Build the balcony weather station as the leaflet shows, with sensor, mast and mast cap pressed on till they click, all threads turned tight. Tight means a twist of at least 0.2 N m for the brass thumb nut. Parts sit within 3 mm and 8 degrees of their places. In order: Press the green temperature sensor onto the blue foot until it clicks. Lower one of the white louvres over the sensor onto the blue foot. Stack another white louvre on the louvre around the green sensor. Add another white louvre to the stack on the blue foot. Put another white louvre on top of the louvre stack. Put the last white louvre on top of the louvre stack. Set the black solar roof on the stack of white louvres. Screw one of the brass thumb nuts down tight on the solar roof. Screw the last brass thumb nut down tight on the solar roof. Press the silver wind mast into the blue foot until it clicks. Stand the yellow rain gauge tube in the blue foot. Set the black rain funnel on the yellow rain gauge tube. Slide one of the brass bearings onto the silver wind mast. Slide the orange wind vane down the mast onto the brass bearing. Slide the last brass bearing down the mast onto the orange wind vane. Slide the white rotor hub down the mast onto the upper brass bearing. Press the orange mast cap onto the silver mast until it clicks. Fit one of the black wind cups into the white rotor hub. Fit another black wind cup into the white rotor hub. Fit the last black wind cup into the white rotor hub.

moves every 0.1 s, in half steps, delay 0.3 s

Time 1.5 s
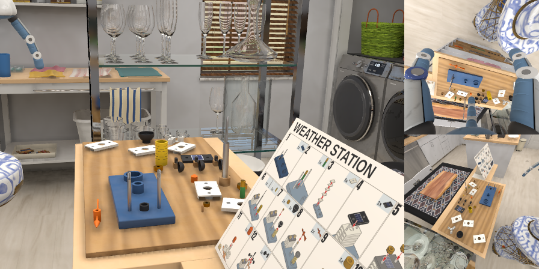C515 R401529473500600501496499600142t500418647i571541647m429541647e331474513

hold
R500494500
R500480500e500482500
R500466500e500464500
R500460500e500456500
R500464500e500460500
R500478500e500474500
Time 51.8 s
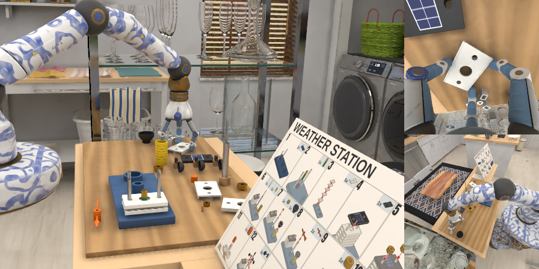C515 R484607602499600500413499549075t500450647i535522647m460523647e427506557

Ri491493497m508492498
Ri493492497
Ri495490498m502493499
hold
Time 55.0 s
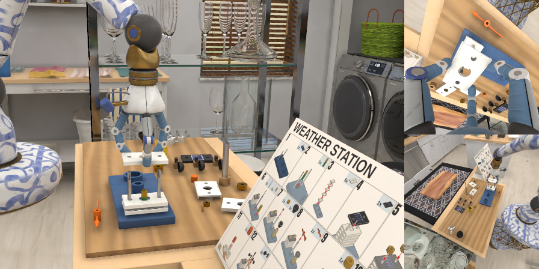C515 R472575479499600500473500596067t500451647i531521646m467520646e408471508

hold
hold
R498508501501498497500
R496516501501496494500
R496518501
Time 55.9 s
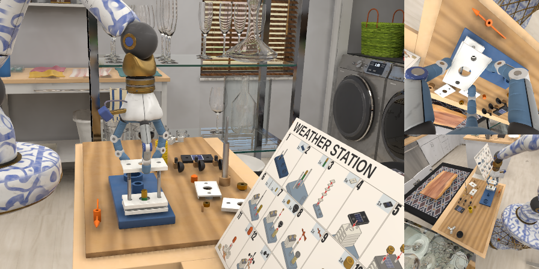C515 R471579479502600499471501596067t500451647i531521646m467520646e408471507

hold
hold
R498510501
R497520499
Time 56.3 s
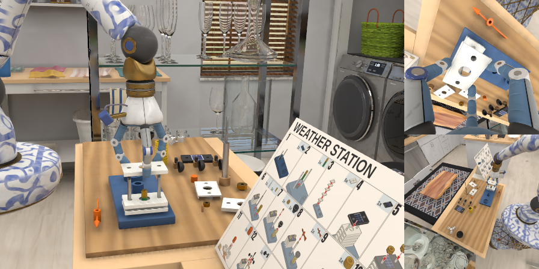C515 R472581479502600499471501596067t500451647i531521646m467520646e409471507

R499520498
R500514500
hold
R500506500
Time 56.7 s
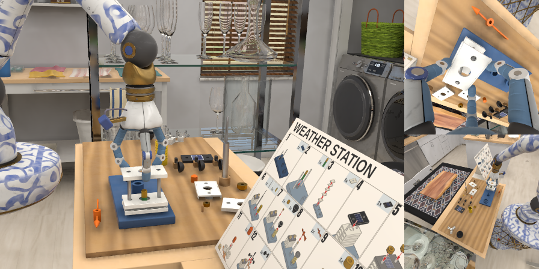C515 R471584479501600499471501596067t500451647i531520646m467520646e410472507

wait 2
R500498500
R500492500
R500492500
R500492500
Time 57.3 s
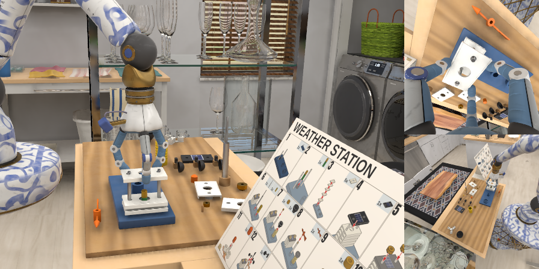C515 R471584479502600499471501596067t500451647i531520645m467519646e411472507

hold
hold
hold
R500506500
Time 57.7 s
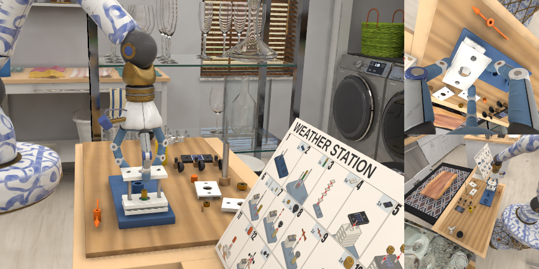C515 R471583479502600499471501596067t500451647i531520645m467519646e410472507

R501510502
R501508502
R500504500
R500502500
hold
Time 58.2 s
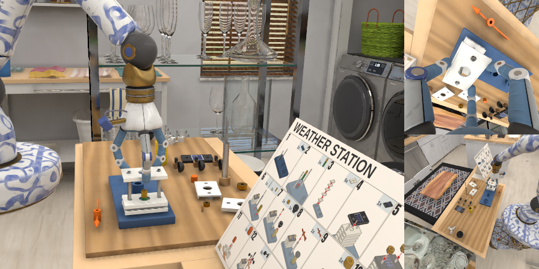C515 R471584479502600499471501596067t500451647i531520645m467519646e411472507

R500500500497498499500
hold
R500500500500500500500
hold
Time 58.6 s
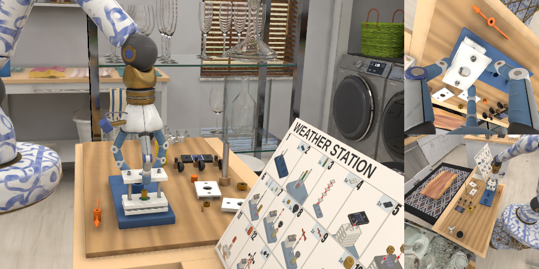C515 R472585479501600499471501596067t500451647i531520645m467519646e411472507

hold
R500516500
R500534500
R500542500
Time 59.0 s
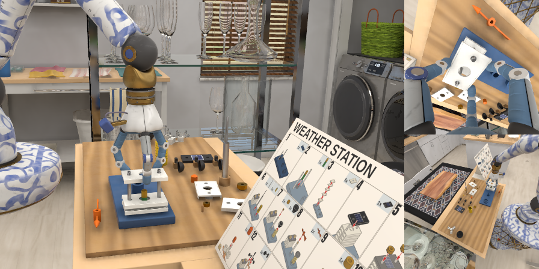C515 R472585479502600499471502596067t500451647i531520645m467519646e411472507

R500540500
R500530500
R500518500
R500508500
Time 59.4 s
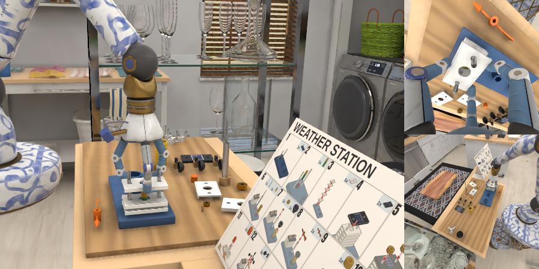C515 R472591479501600499471501596067t500451647i531520645m467519646e415474507

hold
hold
hold
Rt500507500i499496500m500497500
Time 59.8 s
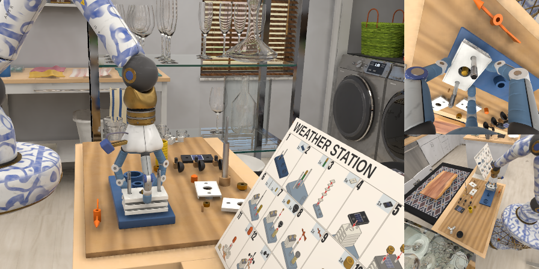C515 R472596479502600499471502596067t500451647i531520645m467519646e418476507

Rt500499500i499500500m501500500
Ri501500500m499500500
Rt500499500i502500500m498501500
Rt500499500i503501500m497501500
Rt500498500i503501500m496501500
Rt500495499i510504500m491504500
Rt500496500i510504501m492504501
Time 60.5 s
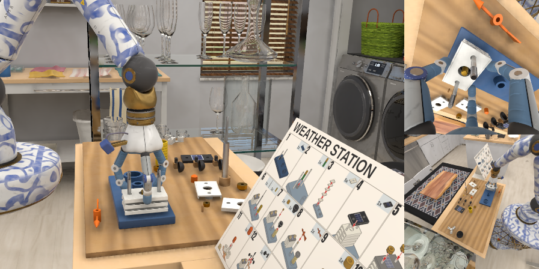C515 R472596479502600499471502596071t500448647i532522646m466521646e418476507

Rt500499500
Rt500503500i504501500
Rt500504500i502500500
Rt500504500m499501500
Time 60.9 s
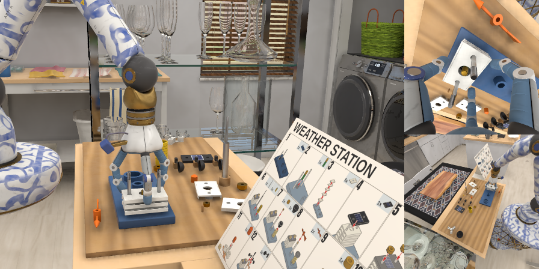C515 R472596479502600499471502596086t500444646i541525646m458524646e418476507

hold
hold
hold
hold
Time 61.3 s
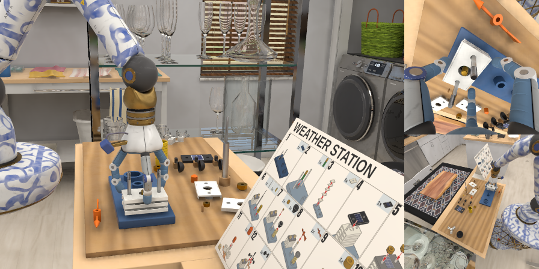C515 R472596479502600499471502596086t500448646i544526647m457525647e418476507

R501474502
R503446505500494500500t500498500i503501500m497501500
R518430519500476500500t500496500i504502500m496502500
R538432537499456503500e483492514
R560460558499430503500e512508518
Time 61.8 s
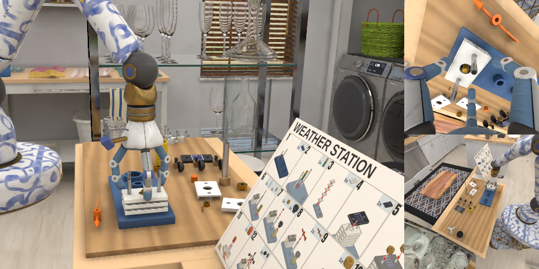C515 R472592480502600499470502595086t500449646i544526647m456525647e416475507

R575490577499410503500
R584518583499402503500
R584540583499402503500e568544497
R578556578501406502500e571552473
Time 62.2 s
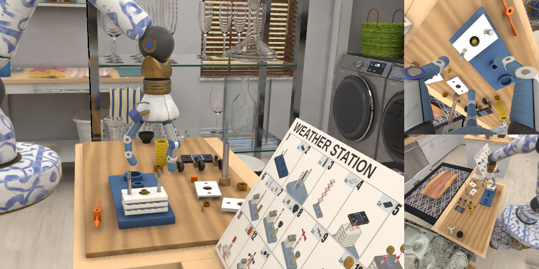C515 R481581490501600499434501576093t500445646i547527647m453527647e413473509

R569566569501416502500e571560444
R554564553502438499500e561558436
R537556533503462498500e544548451
R517540517503480498500e527532469
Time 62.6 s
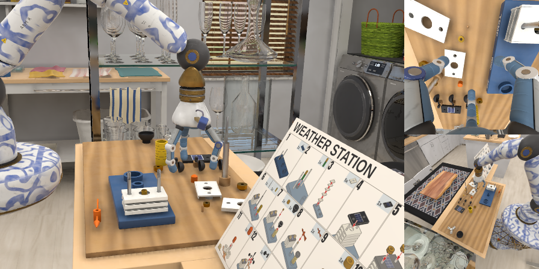C515 R498590507498600499401499514094t500445646i547527647m453527647e427483509

R505526507e512516482
R500514500e504506488
R499508498e502504489
Re502502492
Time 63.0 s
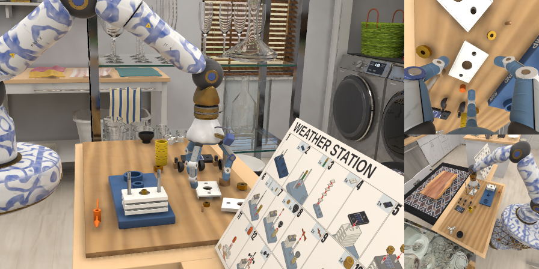C515 R505600513498600500401498488094t500445646i547527647m453527647e437493499

hold
hold
R499514503t500503500i498499500m502499500e506510491
R498528504i497498500m503498500e510516483
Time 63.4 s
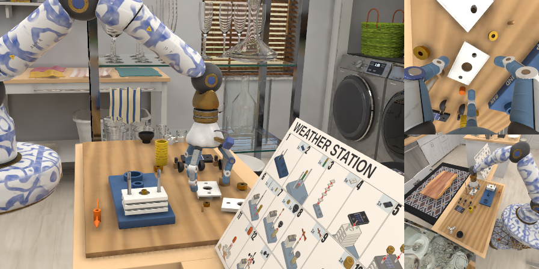C515 R504602513499600500401499489094t500445646i547527647m453527647e438494497

R498528501502500499500t500507500i492496500m508496500e510516483
R498518501t500501500i499499500m501500500e506512488
R498510501t500505500i495497500m505497500
Rt500499500i502501500m498501500
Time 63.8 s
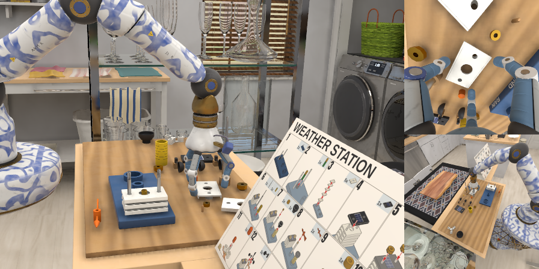C515 R504606514499600501401499489089t500448646i545526647m454526647e439496495

R500500500
Rt500503500i498499500m502498500
Rt500509500i492495500m508495500
Rt500512500i490494500m510494500
Rt500499500i490494500m499500500
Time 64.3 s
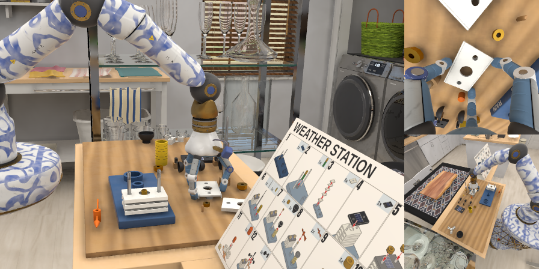C515 R504607514500600501401500489084t500450647i543525647m457525647e440498493

Ri490493500
Rt500501500i493494500m500498500
Rt500507499i499497499m507496499
Rt500512499i496496498m512493498
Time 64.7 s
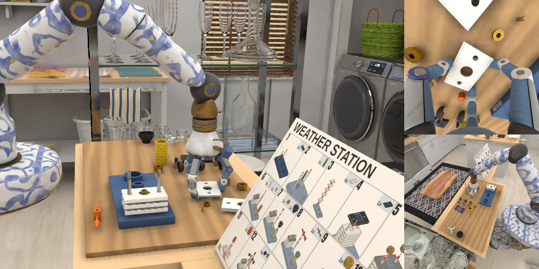C515 R504607514500600501401500489075t500453647i537523647m461524647e440498493

Rt500514498i493494497m512493498
Ri492493497m508492498
Rt500512498i493492497m505492498
Rt500511498i494491498m503492499
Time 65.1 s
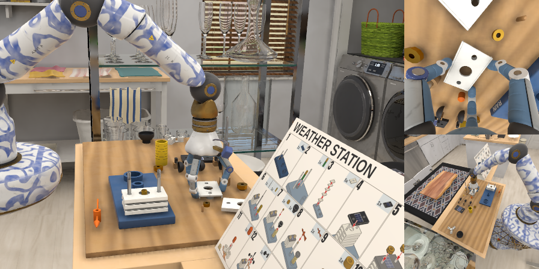C515 R504607514500600501401500489071t500452647i534522647m464523646e440498493

Ri495491498
R499496498
R499480498i496490499e493494490
R494458495500506500500e483484483
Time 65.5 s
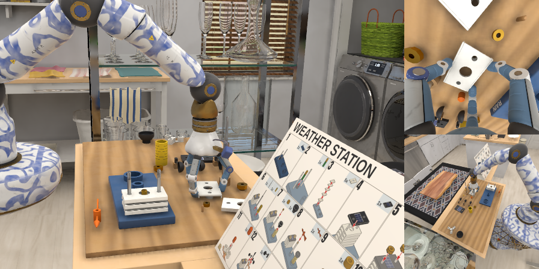C515 R504607514500600501401500489068t500453647i532522646m467521646e440498493

R476432475500528500500e461458483
R458412456500552500500i496490498m502492499
R441406439500572500500i493494498m507494498
R428412428500586500500
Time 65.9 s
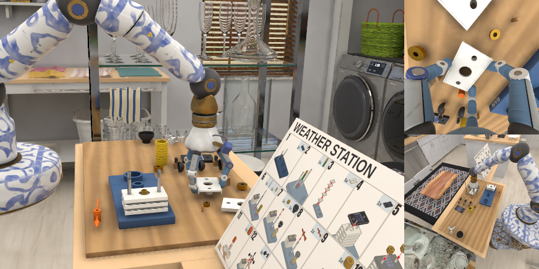C515 R504603513500600501400500490068t500452647i532521646m466521646e438496491

R422418422501594502500
R420426419501598502500
R423442420499596503500
R429462425499588503500
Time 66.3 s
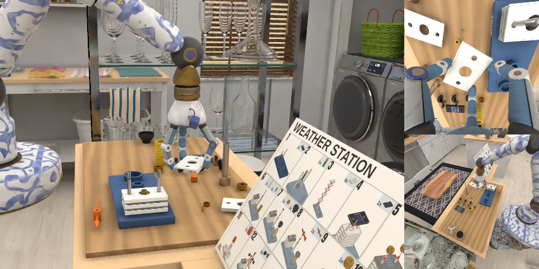C515 R492584501501600501408501539068t500452646i532522646m467521646e421480490

R447492444500566500500i495492498
R467516462500544500500
R485522481499522503500
R497518495
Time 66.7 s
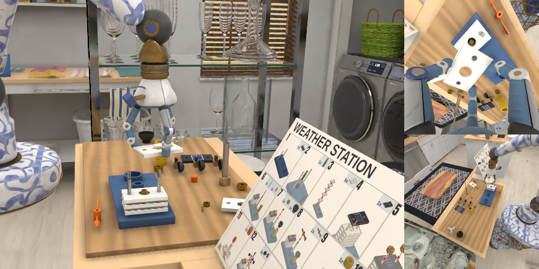C515 R476572485501600500454500589067t500452646i531522646m467522646e404470493

R500512500
R500506500
hold
hold
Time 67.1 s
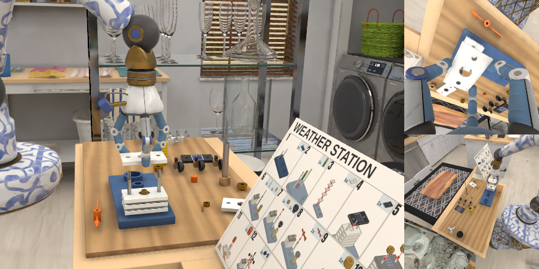C515 R472575480500600500473500596067t500452646i531521646m468522646e403470493

R500508500i495492498m505492499
R502514499499498498500
R502516499i494493498m506494498
R500514500
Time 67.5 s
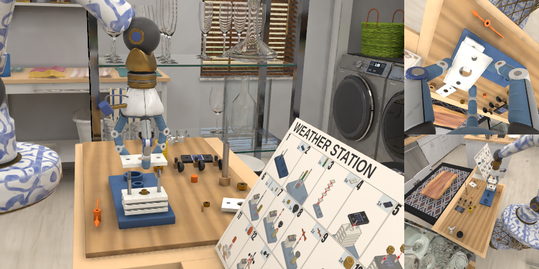C515 R472576480500600500473500596067t500452646i531521646m468522646e403470492

R500510500
R500508500
hold
R500502500
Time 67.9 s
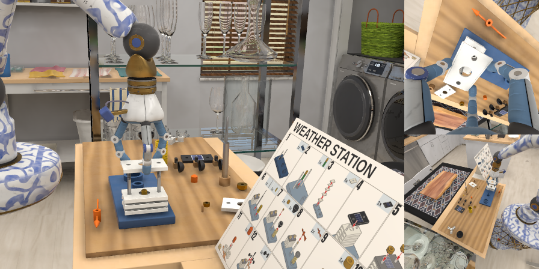C515 R472580480500600499472501596067t500452646i531521646m468522646e405471492

hold
hold
hold
R500512500
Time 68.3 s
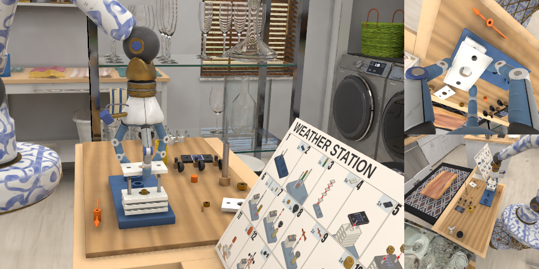C515 R472581480500600499472501596067t500452646i531521646m468522645e405471491

R500522500
R500520500
R500512500m504493499
R500506500
R500504500
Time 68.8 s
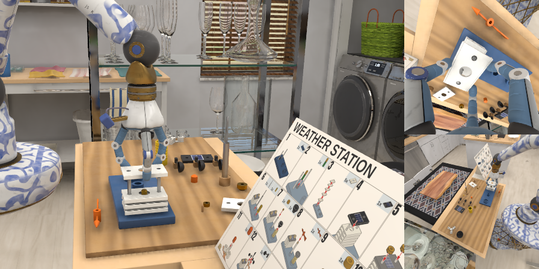C515 R472583480500600499472501596067t500452646i531521646m468522645e406472491

Rm506494499
hold
hold
R500520500
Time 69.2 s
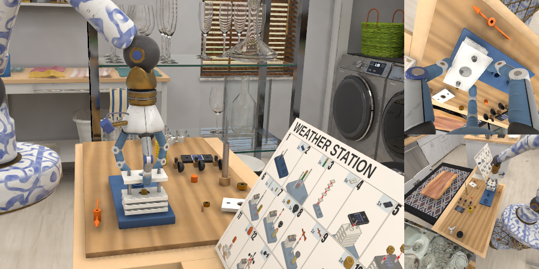C515 R472585479500600499472501596067t500452646i531522646m468521646e407472490

R500538500
R502536499
R500524500
R498512501
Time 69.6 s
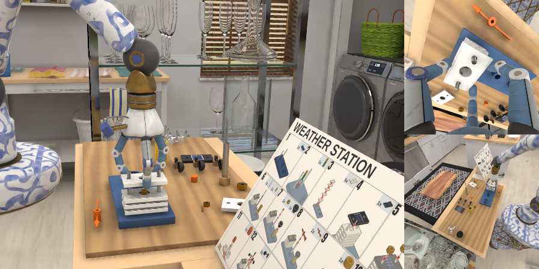C515 R472588480500600499472501596067t500452646i531522646m469522646e408473490

hold
R500500500
hold
Rt500509499i496495499m504495499
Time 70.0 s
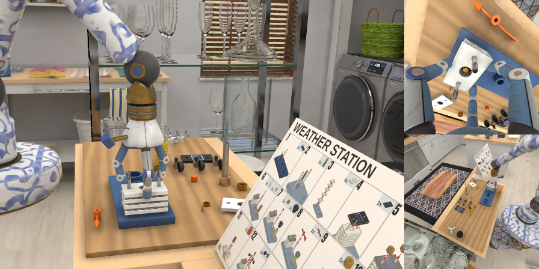C515 R472593480501600499472501596066t500452646i531522646m469522646e411475489

Rt500503500i499498500m501498500
Rt500499500i501500500m499500500
Rt500499500i501500500m499501500
Rt500498500i502501500m498501500
Rt500498500i502501500m498501500
Rt500495500i507503500m493503500
Rt500495500i510504500m490503500
Rt500498500i509502500m491502500
Rt500502500
Rt500504500m497500500
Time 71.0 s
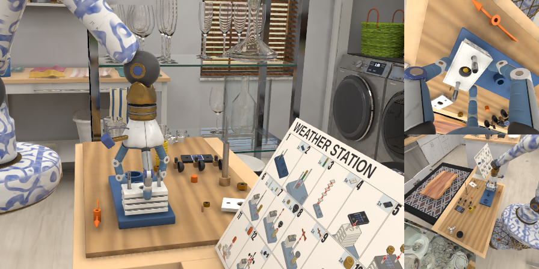C515 R472593480500600499472501596074t500448646i534524646m466524646e411475489

hold
hold
hold
R503480501500502500500
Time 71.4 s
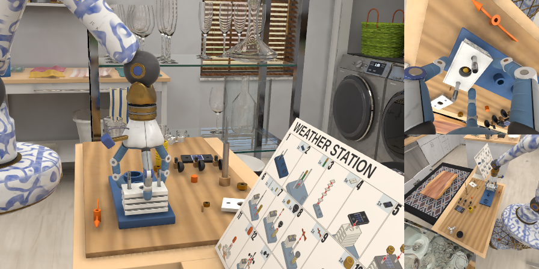C515 R472593479500600499472501596086t500447647i543525646m457525646e412475489

R512462504500504500500t500498500i503501500m497501500
R545462513500510500500t500496500i504502500m496502500
R582474521501516502500
R611490528501522502500
